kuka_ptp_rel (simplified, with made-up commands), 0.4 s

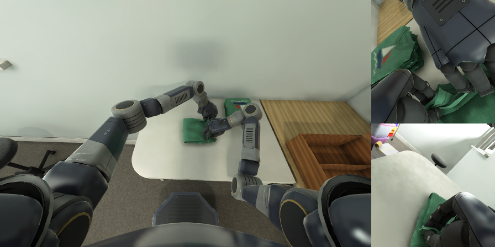R joints 10 24 2 84 53 -112 -85, 435 -130 841, -1 23 -97, -4 97 23, 2, tips 16 42 122, 21 58 125, 4 59 125, -13 54 122, -28 56 109. L joints -9 73 -81 37 94 -61 -49, 551 -125 840, 0 14 -99, -4 99 14, 0, tips 16 -41 123, 21 -57 125, 4 -56 125, -13 -52 122, -28 -54 109. Torso joints 568. Base. Head 0 54. Camera 107 -1 1419, 58 0 -81, 0 -100 0

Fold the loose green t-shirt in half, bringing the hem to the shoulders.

R: PTP_REL {A1 0.13, A2 -0.14, A3 -0.08, A4 -0.33, A5 -0.31, A6 0.20, A7 -0.51}
R: GRIP(0.0)
L: PTP_REL {A1 -0.60, A2 -0.16, A3 0.16, A4 -0.83, A5 0.04, A6 0.19, A7 -0.35}
L: GRIP(0.0)
